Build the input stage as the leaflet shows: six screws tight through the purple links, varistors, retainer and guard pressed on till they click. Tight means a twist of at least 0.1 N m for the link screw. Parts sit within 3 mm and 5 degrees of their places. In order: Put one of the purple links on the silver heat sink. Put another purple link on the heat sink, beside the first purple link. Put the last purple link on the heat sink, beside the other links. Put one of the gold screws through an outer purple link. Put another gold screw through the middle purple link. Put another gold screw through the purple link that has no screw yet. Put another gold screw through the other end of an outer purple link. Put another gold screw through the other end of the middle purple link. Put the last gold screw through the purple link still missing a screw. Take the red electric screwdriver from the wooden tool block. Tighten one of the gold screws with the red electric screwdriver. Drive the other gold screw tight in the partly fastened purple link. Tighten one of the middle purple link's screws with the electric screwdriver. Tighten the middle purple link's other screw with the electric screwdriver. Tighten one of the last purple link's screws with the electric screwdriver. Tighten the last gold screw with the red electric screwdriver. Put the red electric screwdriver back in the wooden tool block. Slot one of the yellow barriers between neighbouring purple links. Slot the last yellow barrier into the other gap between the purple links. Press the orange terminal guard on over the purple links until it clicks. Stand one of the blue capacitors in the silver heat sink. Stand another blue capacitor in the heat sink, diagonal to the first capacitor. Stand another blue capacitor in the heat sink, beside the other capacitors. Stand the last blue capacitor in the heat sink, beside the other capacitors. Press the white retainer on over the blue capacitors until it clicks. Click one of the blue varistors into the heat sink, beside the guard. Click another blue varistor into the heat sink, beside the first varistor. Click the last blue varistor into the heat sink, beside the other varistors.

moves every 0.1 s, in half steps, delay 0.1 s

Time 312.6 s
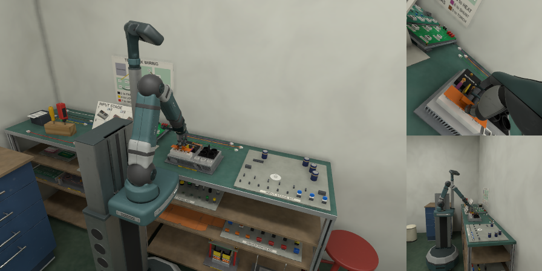C527 R477689583494600500536502593007t515535624i523557625m507557625e455575495

hold
R498500499
hold
hold
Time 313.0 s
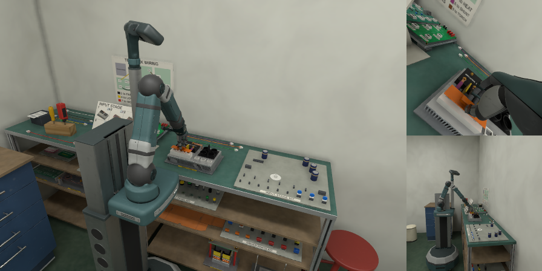C527 R477690583494600500536502593007t515535624i523557625m507557625e455575495

Rt502520493i499490496m499491496
Rt504532486i497484493m498486493
R500504500t505537481i496481491m498483491
R500508500t505537481i496480491m499483491
